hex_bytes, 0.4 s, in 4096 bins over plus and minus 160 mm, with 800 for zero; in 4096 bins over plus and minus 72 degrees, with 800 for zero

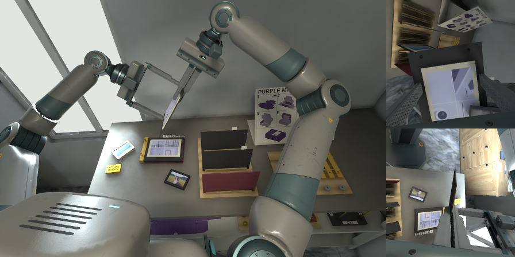R -75 415 518, -55 82 -16, -83 -53 16, 4. L -115 471 566, 83 53 -16, 55 -73 40, 126. Base. Camera 907, -5 74 67, 100 6 0

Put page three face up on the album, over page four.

8068038007FB7F67FDFFF8068047F87FB7FF7FD365800800800
